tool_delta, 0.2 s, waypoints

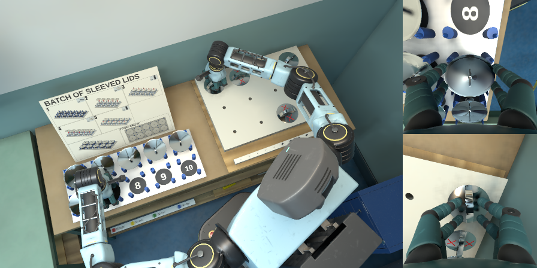R 55 1176 685, -2 100 5, -54 -6 84, 25, tips 18 -20 131, 19 21 131, -19 21 131, -19 -21 131. L -344 1183 219, 0 100 -1, 33 -1 -94, 75, tips 19 45 131, 19 -46 131, -19 -47 131, -19 47 131. Base. Camera 2057, 0 93 36, 100 0 0

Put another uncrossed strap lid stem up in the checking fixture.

R500499504500500500499i500499500m500500500r500500500 L500500503501500500485t500491500i501513500m501515500r501486500 B500500500
